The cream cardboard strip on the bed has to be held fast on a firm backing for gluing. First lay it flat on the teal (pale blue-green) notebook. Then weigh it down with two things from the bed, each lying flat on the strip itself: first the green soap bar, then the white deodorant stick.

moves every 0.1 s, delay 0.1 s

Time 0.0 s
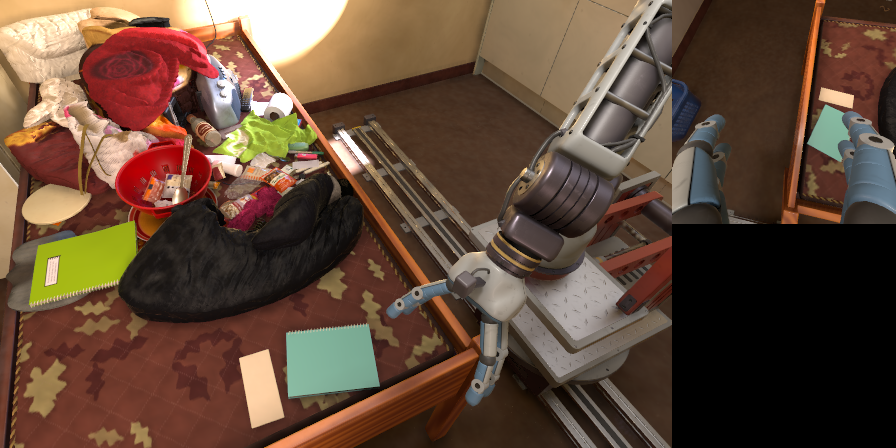C548 R531631310453582467443500582126t518426647i518574647m482574647r482426647e615532393

hold
B500496500
B500487500
B500473500
B501460501
B501449501
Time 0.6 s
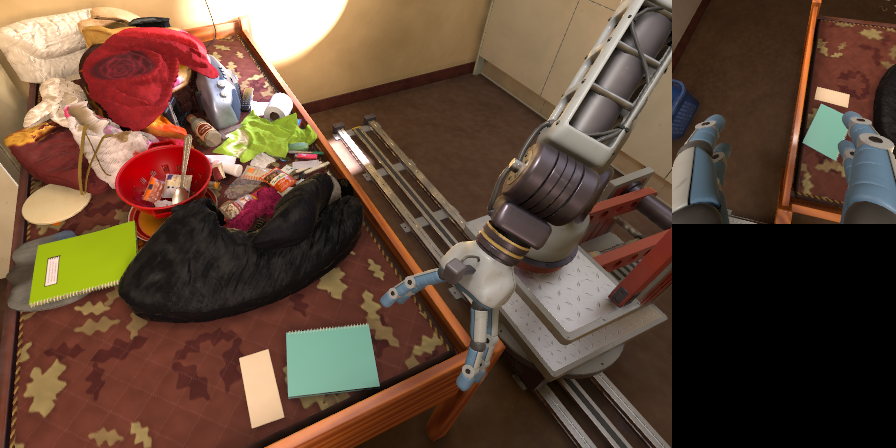C548 R529631317453582467443500582126t518426647i518574647m482574647r482426647e613532397

B501441501
B501436501
B501434501
B500436501
B500440501
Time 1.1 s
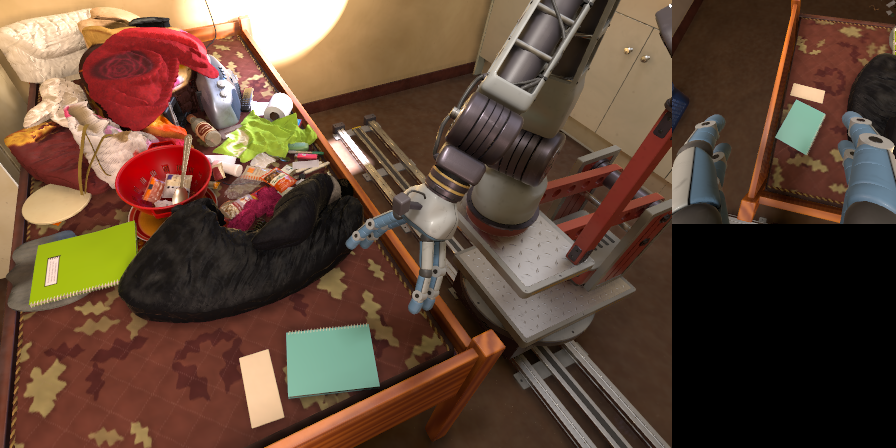C548 R516631345453582467442500582126t518426647i518574647m482574647r482426647e601532425

B501448501
B501458501
B500471501
B500484500
hold
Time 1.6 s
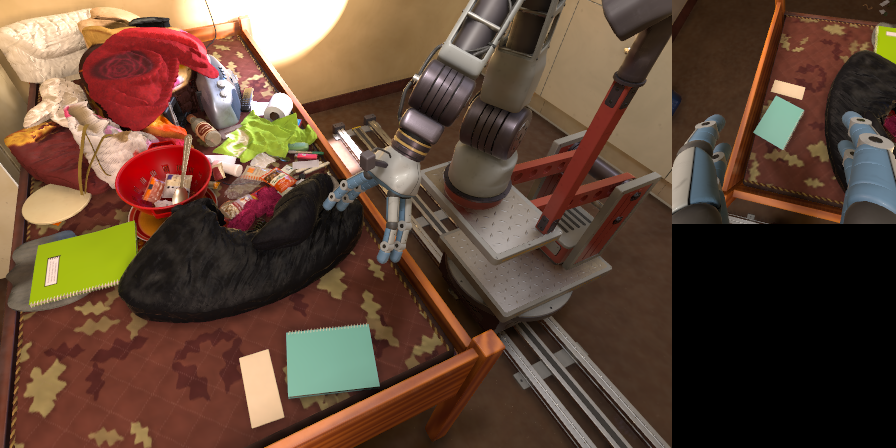C548 R508631366454582467442500581126t518426647i518574647m482574647r482426647e591532448

hold
hold
hold
hold
R498502498501499500500t500502500i500499500m500499500r500501500
R495505496502498500500t500505500i500495500m500495500r500505500
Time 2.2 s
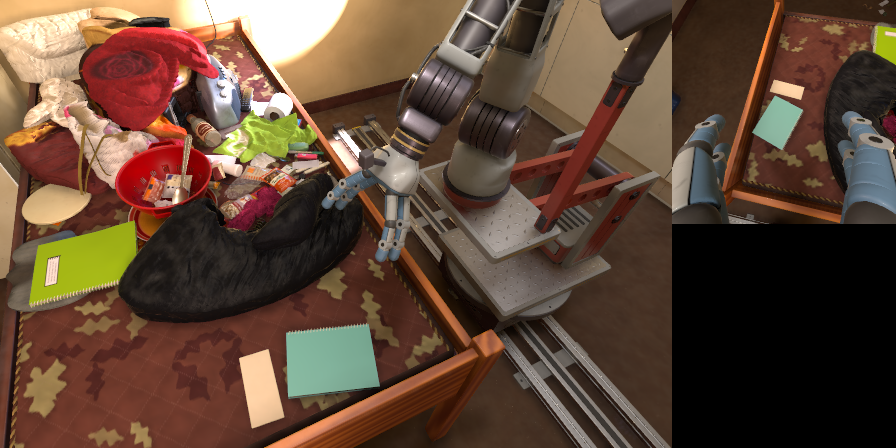C548 R507631366453582467442500581126t518426647i518574647m482574647r482426647e591532449

R490510493503496499500t500508500i500492500m500492500r500508500
R486513490505494499500t500510500i500490500m500490500r500510500
R480518486507492498500t500510500i500489500m500489500r500511500
R477522482508489498500t500508500i500489500m500489500r500511500
R473525480509487498500t500506500i500489500m500489500r500511500
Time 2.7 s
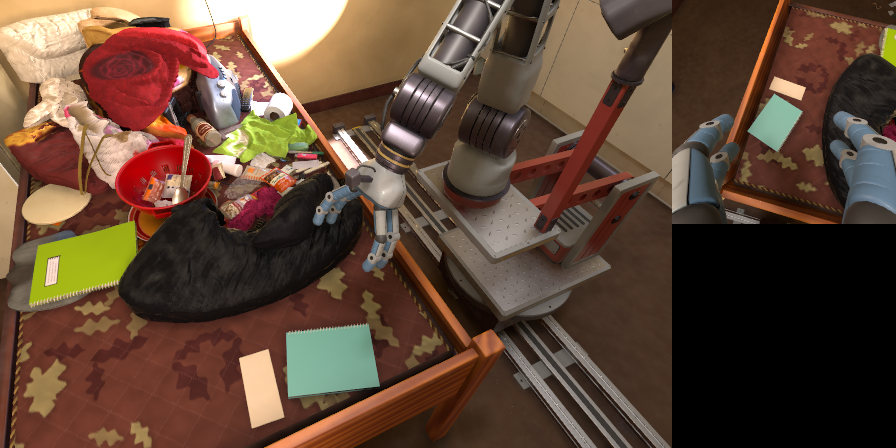C548 R502637362458585469435495576108t518438647i518562647m482562647r482438647e583533440

R470525479509486499500t500505500i500490500m500490500r500510500
R469524479509485499500t500506500i500496500m500496500r500504500
R470522479509485499500t500507500i500496500m500496500r500504500
R470520480508485500500t500499500i500494500m500494500r500506500
R471518481507484500500t500510500i500478498m500478498r500522498
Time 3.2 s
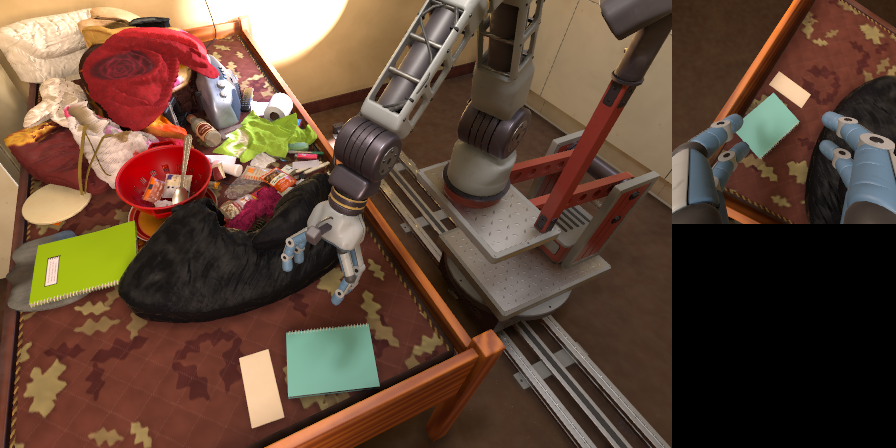C548 R487650351468591475418486556087t518448647i518551647m482551647r482449647e563540423

R471515483507483501500t500499500i500500499m500500499r500500499
R471514484507484501500t500503500i500505500m500505500r500495500
R472514485506484501500
R473515485506483501500
R474519486506483502500
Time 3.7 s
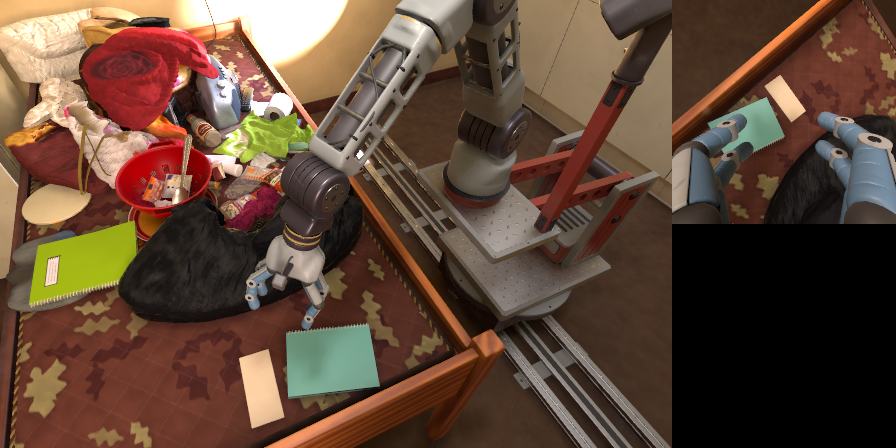C548 R472658343475594478406481527080t518451647i518547647m482547647r482453647e548550411

R476526487506484502500
R478534489506484501500
R480541490506484500500
R483547491505484500500
R486549492505486500500
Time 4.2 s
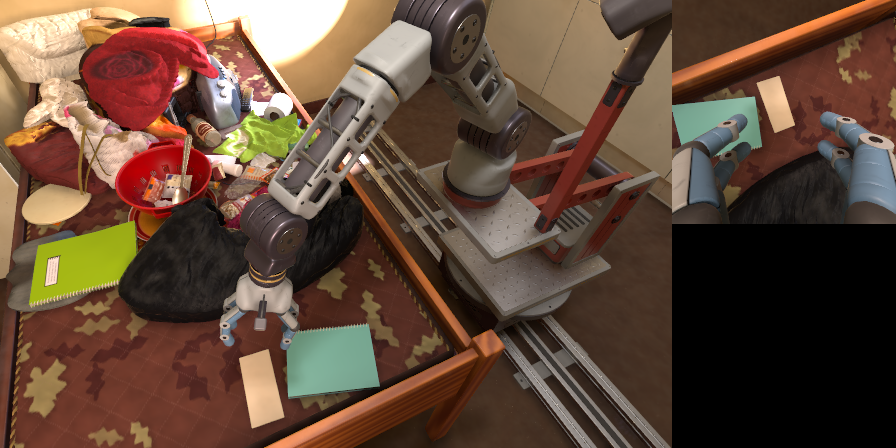C548 R460673336479596482402478496081t518451647i518549647m482549647r482451647e534564401

R489548495504488500500
R492545496504490500500
R494537497503492500500
R497529498502494500500
R498519499501496500500
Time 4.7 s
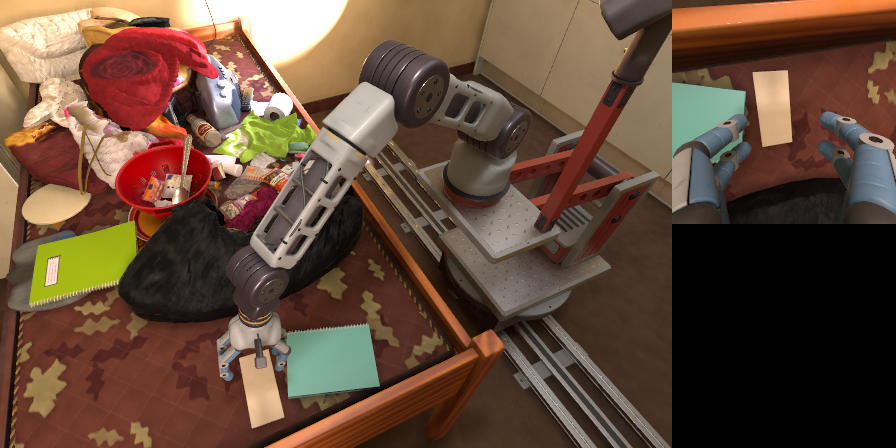C548 R454697334484598486406481474081t518451647i518549647m482549647r482451647e524581392

R499512500
R499506500
hold
hold
hold
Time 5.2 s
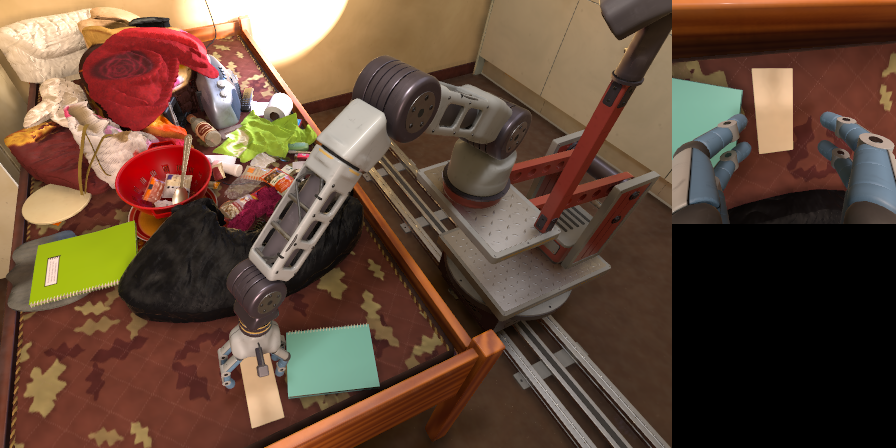C548 R454703333484598486406481470081t518451647i518549647m482549647r482451647e522585391

hold
R500501500501500499500
R499504501502500498500
R499510502503500496500
R498514503505500495500
R497520504506501493500
R497524504507501492500
